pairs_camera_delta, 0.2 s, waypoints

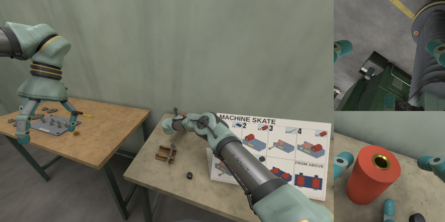R 142 63 829, 54 -10 83, 82 28 -50, 91, tips 0 -61 147, 44 25 147, -43 24 147. L -360 54 324, -19 98 10, 63 4 78, 109, tips 0 63 147, 54 -31 147, -54 -31 147. Base. Camera 515, 0 -88 -48

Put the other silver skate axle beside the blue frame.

R: position x=+0 y=+2 z=+1 grip=-5 index index_x=-4 index_y=-2 index_z=+0 middle middle_x=+4 middle_y=-2 middle_z=+0 | L: position x=+0 y=+0 z=+0 grip=+1 thumb thumb_x=+0 thumb_y=+0 thumb_z=+0 index index_x=+0 index_y=+0 index_z=+0 middle middle_x=+0 middle_y=+0 middle_z=+0 | base forward=+0 left=+0 turn_left=+0.0
